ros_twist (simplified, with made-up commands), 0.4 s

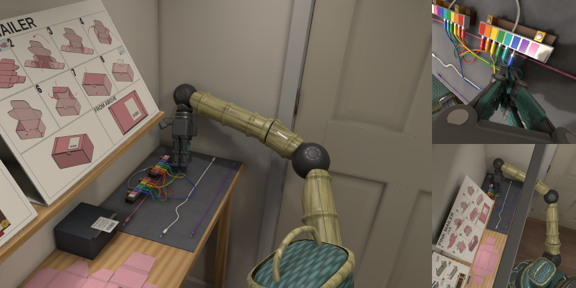R 777 -314 38, -33 37 -87, 42 -77 -49, 1. Base. Camera -118 454 763, 60 -64 -48, -70 -71 6

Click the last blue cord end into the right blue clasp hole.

twist: {linear: {x: 0.018, y: 0.010, z: -0.001}, angular: {x: 0.00, y: 0.00, z: 0.00}}
gripper: {position: 0.000}
cmd_vel: {linear: {x: 0.000, y: 0.000}, angular: {z: -0.003}}
